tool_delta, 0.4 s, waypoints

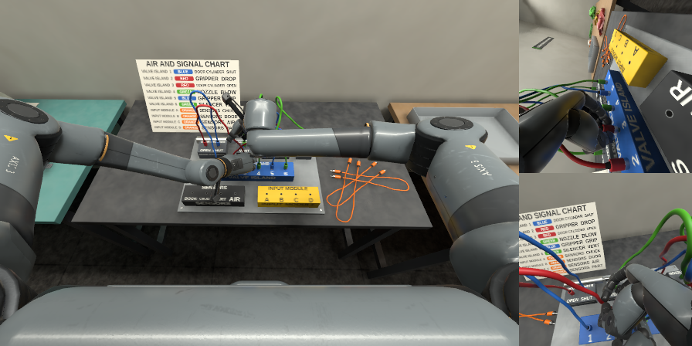R -95 509 470, -65 76 -2, 37 34 86, 0, tips 17 36 108, 24 52 110, 6 45 63, -14 43 56. L -59 626 438, -5 77 63, -98 10 -20, 9, tips 17 -38 123, 25 -65 125, 6 -63 125, -14 -58 121. Base. Head 0 57. Camera 714, 0 84 54, 100 0 0

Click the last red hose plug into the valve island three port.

R500500500500500500500t501507496i499492495m500500500r500499501 L500497500498500501513t500509500i500496500m500495500r499493500
